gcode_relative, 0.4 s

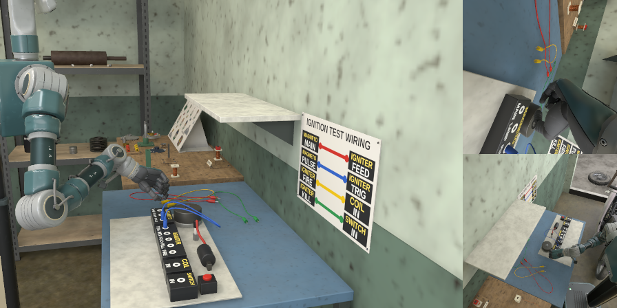R 394 -220 74, 35 -71 -61, 81 56 -18, 7, tips 17 31 107, 18 63 108, 6 43 75, -10 40 66, -21 39 59. Base. Camera -232 -1448 584, 57 78 -25, 81 -59 2

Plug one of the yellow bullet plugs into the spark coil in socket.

G91 G1 X32.6 Y37.0 Z-10.6 A9.8 B11.5 C7.1 S7.3
